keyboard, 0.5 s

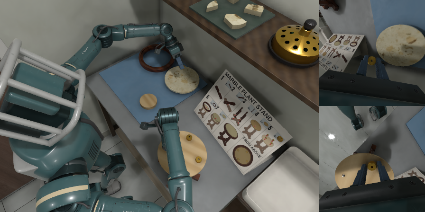R 23 844 380, 0 100 -1, -12 1 99, 31. L 111 873 842, 42 83 -38, -12 46 88, 22. Base. Camera 1073, -1 83 56, 100 1 0

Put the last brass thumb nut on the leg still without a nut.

R> q50 x12 L> a5 r26 s89 k27 q45 j22 x22
